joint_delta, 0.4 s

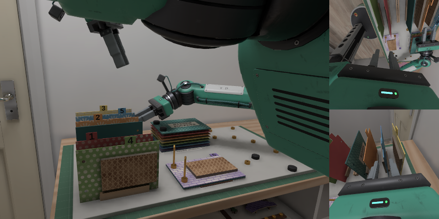R joints 56 8 -66 65 -73 46 -65, 658 175 963, 0 91 -41, 100 0 1, 31. L joints 110 68 -98 122 120 -84 120, 436 261 1176, -14 -34 -93, 92 -40 1, 28. Torso joints 720. Base. Camera -116 355 1211, 91 -33 -26, -34 -94 2

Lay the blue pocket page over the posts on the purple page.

R496448494441494486474500 L500499500500500500501500 B500500500
